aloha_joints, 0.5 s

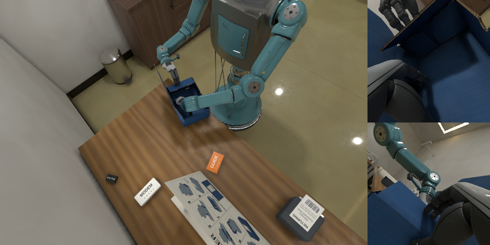R joints 13 23 -11 95 102 -57 -78, 463 -102 89, 27 67 -69, 26 64 73, 50, tips 15 14 124, 22 79 125, 4 79 125. L joints 55 9 -50 58 73 -69 -63, 531 21 15, 1 -2 -100, 0 100 -2, 96, tips 15 13 123, 21 -104 125, 4 -107 125. Torso joints 302. Base. Camera 821 547 960, -21 -43 -88, -74 66 -14
[0.968, 0.164, -0.868, 1.011, 1.274, -1.204, -1.105, 1.00, 0.015, 0.013, 0.123, 0.021, -0.104, 0.125, 0.004, -0.107, 0.125, 0.229, 0.393, -0.186, 1.656, 1.773, -1.003, -1.369, 0.53, 0.015, 0.014, 0.124, 0.022, 0.079, 0.125, 0.004, 0.079, 0.125, 0.302, 0.000, 0.000, 0.000]

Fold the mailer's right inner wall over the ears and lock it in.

[0.973, 0.155, -0.879, 0.990, 1.264, -1.208, -1.104, 1.00, 0.016, 0.011, 0.123, 0.021, -0.106, 0.125, 0.004, -0.105, 0.126, 0.398, 0.496, -0.415, 1.778, 1.329, -1.001, -0.860, 0.52, 0.015, 0.014, 0.125, 0.021, 0.080, 0.126, 0.004, 0.080, 0.126, 0.302, 0.000, 0.000, 0.000]
